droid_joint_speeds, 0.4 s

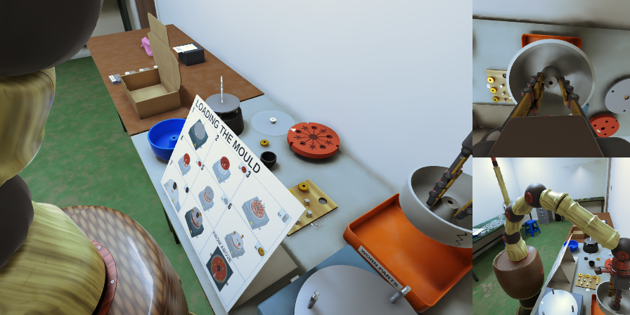R joints 27 36 21 68 0 56 -22, 661 -324 207, -1 1 -100, -9 -100 -1, 34. Torso joints 246. Base. Camera 141 -269 613, 49 54 -69, 74 -67 1

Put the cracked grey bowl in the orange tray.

[0.01, 0.17, 0.09, -0.03, 0.01, -0.23, 0.17, 1.00, 0.000, 0.000, 0.000, 0.000]
